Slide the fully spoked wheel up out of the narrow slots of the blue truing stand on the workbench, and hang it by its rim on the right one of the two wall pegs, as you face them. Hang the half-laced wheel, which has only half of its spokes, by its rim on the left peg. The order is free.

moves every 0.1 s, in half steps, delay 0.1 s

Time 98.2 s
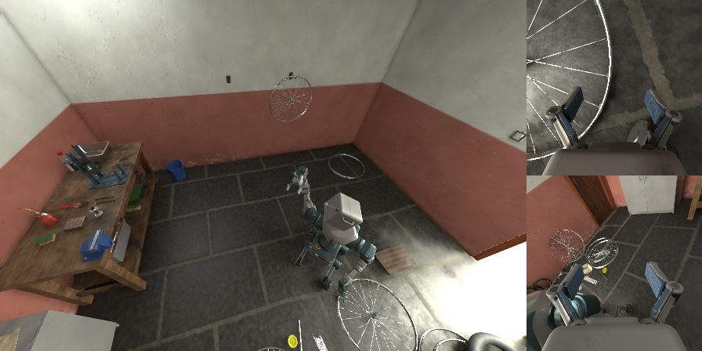C546 R568783480453535419427537558096e615840538 L698999330503589455401510514096e744902396

hold
L500498500
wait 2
L498498500
L498500500
L498500500
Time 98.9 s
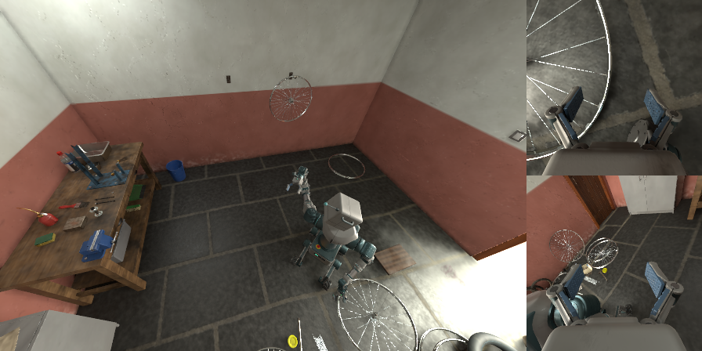C546 R568783480453535419427537558096e615840538 L698999330503589455401510514096e744902396

hold
hold
L505512490498500500490
L509530479498498500471
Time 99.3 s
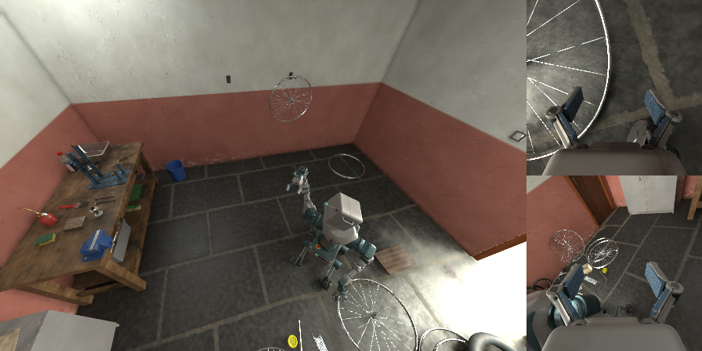C546 R568783480453535419427537558096e615840538 L697999330503589455401510514096e743902395

L512546469498498502500
L514554465498500502471
L512550467
L508544471498500500500e460518473
